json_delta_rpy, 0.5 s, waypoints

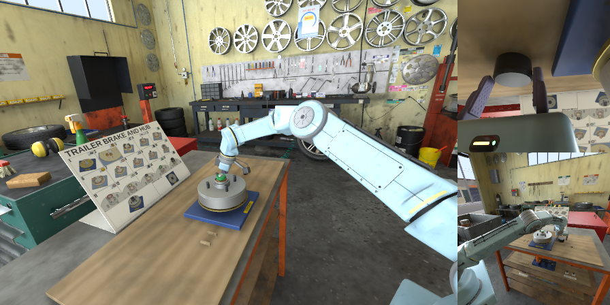R 788 -44 41, 24 19 -95, -62 79 0, 64. Base. Camera 137 382 451, 76 -55 -36, -61 -79 -8

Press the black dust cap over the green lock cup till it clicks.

{"arm": {"position": {"x": 0.0, "y": -1.0, "z": -4.9}, "grip": 0.57}, "base": {"forward": -0.3, "left": 0.5, "turn_left": 0.0}}
